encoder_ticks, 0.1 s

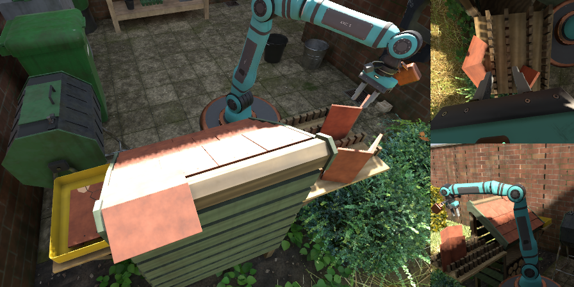R joints -76 6 87 -14 93 -74, 268 602 1021, 20 -18 -96, -51 -86 5, 42. Base. Camera 1204 502 1630, -57 -34 -75, -51 86 0
1185,2117,3042,1888,3111,1205,42,0,0,2048

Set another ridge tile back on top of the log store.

1135,2116,3071,1942,3077,1188,42,0,0,2048
